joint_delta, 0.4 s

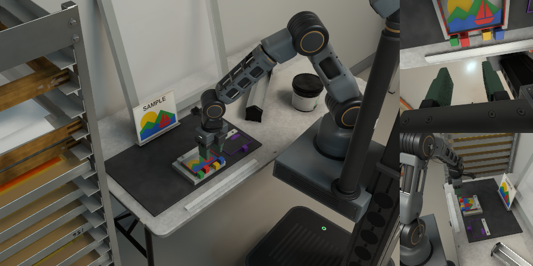R joints -48 27 111 0 42 54, 347 319 155, 0 1 -100, -11 -99 -1, 48. Torso joints 477. Base. Camera -363 1212 1206, 49 -58 -65, -76 -65 1

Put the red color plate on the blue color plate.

R477456521507526518546 B500500500
